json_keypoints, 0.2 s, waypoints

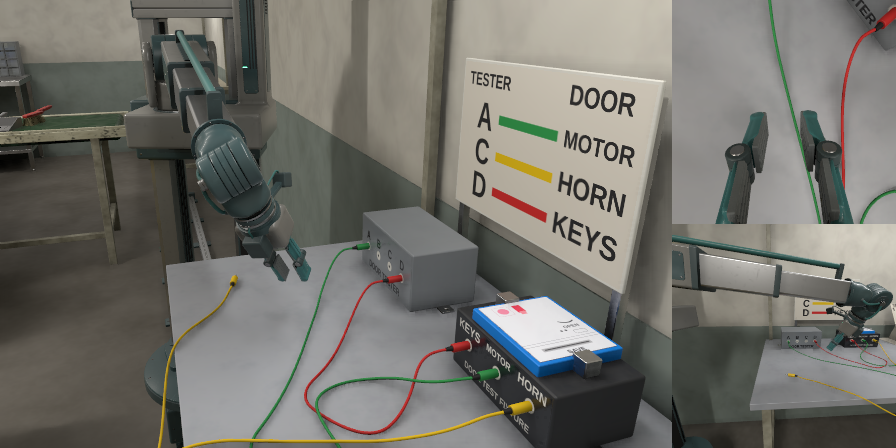R 709 357 100, -43 30 -85, 32 93 17, 28. Base. Camera 1537 462 487, -94 -4 -35, -4 100 0
{"arm": {"points": [759.9, 321.1, 202.0, 701.1, 334.8, 95.5, 716.3, 379.7, 103.8]}, "base": [0.0, 0.0, 0.000]}

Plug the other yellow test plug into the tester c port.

{"arm": {"points": [718.4, 286.6, 192.7, 657.1, 282.7, 86.8, 664.8, 330.0, 91.6]}, "base": [0.0, 0.0, 0.001]}
